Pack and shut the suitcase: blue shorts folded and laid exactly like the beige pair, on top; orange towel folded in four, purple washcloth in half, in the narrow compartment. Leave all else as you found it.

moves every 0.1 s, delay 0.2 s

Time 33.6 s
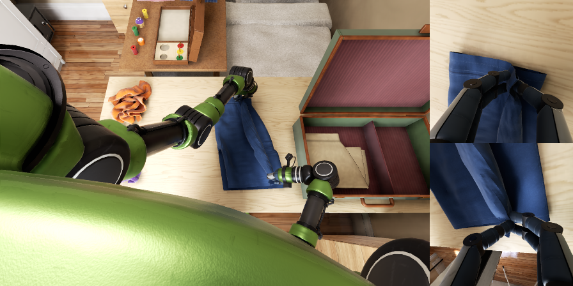C569 R558720292474596509595527488000t500512638i512521645m488521645e545655212 L528725396475595519597522513000t500520643i512506643m488506643e480638314 E522569

hold
L499500499
hold
hold
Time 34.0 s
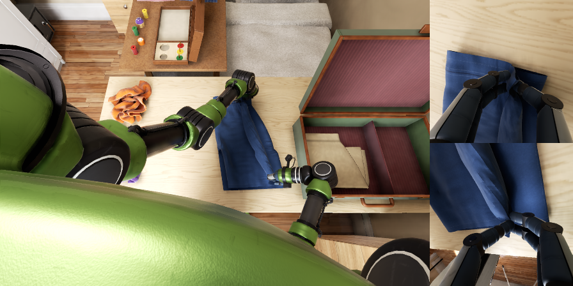C569 R559723292474596508596527487000t500512638i512521645m488521645e545655214 L529726395474594522596523515000t500520642i512506643m488506643e482638313 E522569

hold
hold
R498500500 L498499500
hold
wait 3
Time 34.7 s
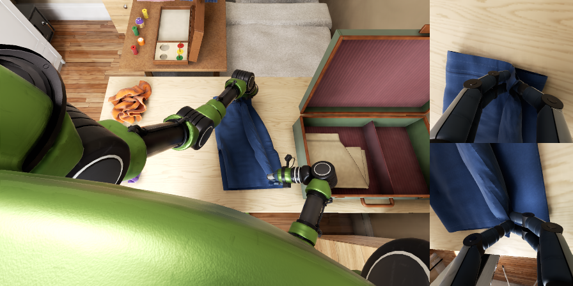C569 R558723292474596508596527487000t500512638i512521645m488521645e546655214 L529726396474594522596523515000t500520642i512506643m488506643e481638313 E522569

R500501499 L500500499499500500500
R501502499499499499500 L501501499499500499500
R501504499499499498500 L501502500498500498500
R502506499499499497500 L502503499497500497500
R502509499499500496500 L503505499496500496500
R503510500498500495500 L503506499496501495500
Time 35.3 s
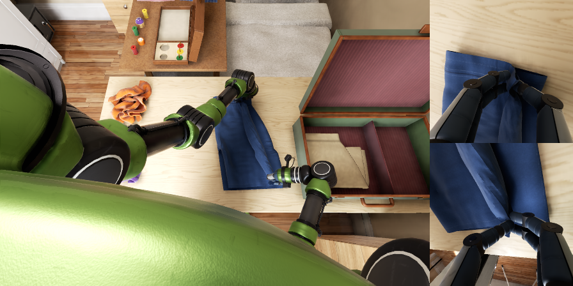C569 R559724292475597507596526488000t500512638i512521645m488521645e546655214 L529727396474594521596523515000t500520642i512506643m488506643e482638314 E522569

R503510500498500495500 L503505499496501495500
R502509500498499496500 L503504499496501495500
R501507499499499497500 L502503499
R501505499 L501502500498500497500
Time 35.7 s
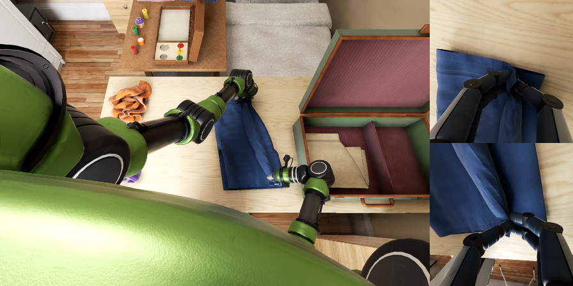C569 R560727292480598505597521488000t500512638i512521645m488521645e547655214 L530729396479596517597519513000t500520643i512506643m488506643e482635317 E522569

L500501499
R500501499
hold
hold
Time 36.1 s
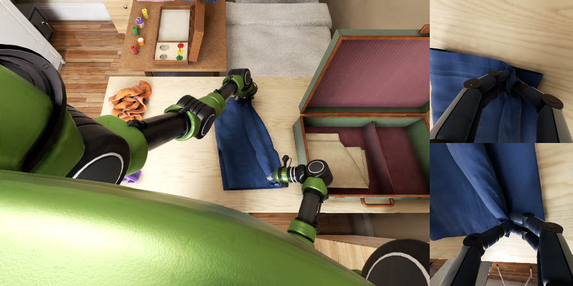C569 R561729292482598504598518488000t500512638i512521645m488521645e547655215 L531730396483597514598516512000t500520643i512506643m488506643e483633320 E522569

Rt500511492i500485495 Li500514491m500514491
Rt500496500i500492498m500491497 Lt500489496i500500498m500500498
Rt500472507i500505501m500504501 Lt500505501i500476503m500476503
Rt500459508i500513502m500513502 Lt500515503i500462503m500461504
Rt500462506i500515502m500516502 Lt500519504i500463503m500462503
Rt500474502m500511501 Lt500512502i500477501m500476501
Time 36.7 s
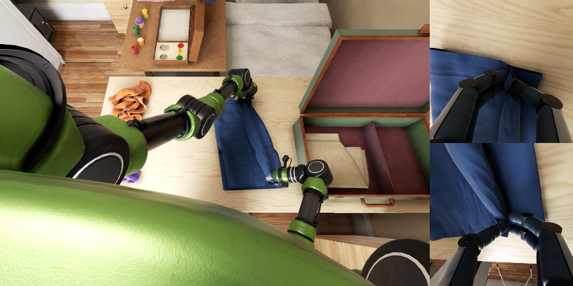C569 R561729292482598504598518488006t500498642i512521645m488521645e547655215 L531730396483598514598515512007t500520642i512495645m488496644e483633320 E522569

Rt500488500 Lm500490500
Rm500501500 Li500497500
hold
hold
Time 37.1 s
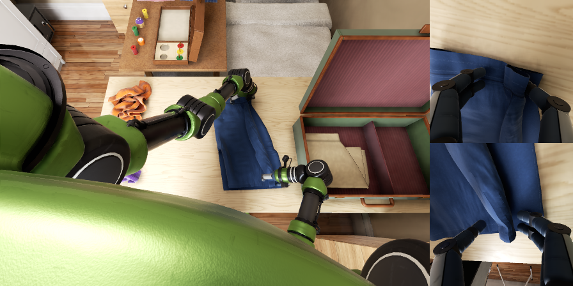C569 R561729292482598504598518488052t500465646i512534647m488534647e547655215 L531730396483598514598515512052t500535646i512466647m488466647e483633320 E522569

hold
L500498499
R500498499 L500497499
hold
R499497499 L499497499
R499497499 L499497499
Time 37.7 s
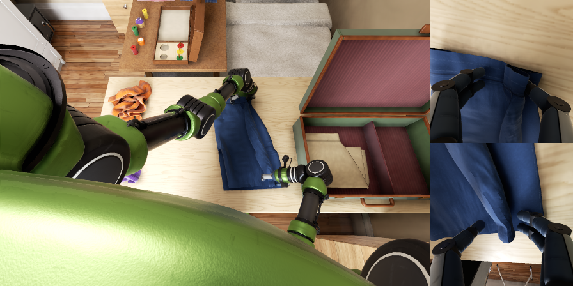C569 R561729292482598504598518488052t500464646i512534647m488534647e547655215 L531730396483598514598515512053t500535645i512466647m488465647e483633320 E522569

R499497500 L499496499
R500497500
R500497500 L499496499
hold
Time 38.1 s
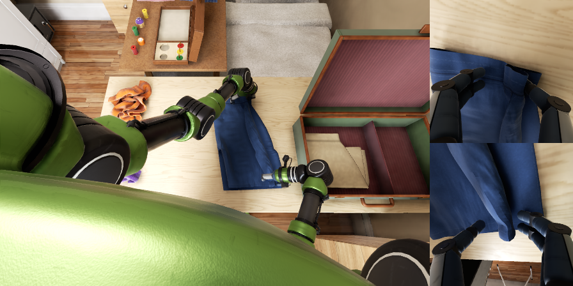C569 R561728292482598504598518488052t500464646i512534647m488534647e547655215 L531729396483598514598515512053t500535645i512466647m488465647e483634319 E522569

R499498499 L499497499
R499498499
hold
hold
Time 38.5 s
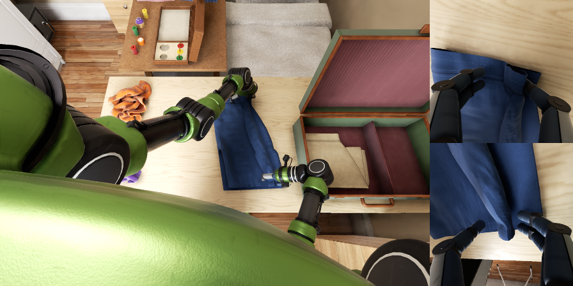C569 R561728292482598504598518488052t500464646i512534647m488534647e547655215 L531728396483598514598515512053t500535645i512466647m488465647e482634319 E522569

L500498499
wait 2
L499499499
hold
R500499499500500499500
R501500500500500498500 L500499499
R501500500500500497500 L501499499500500498500
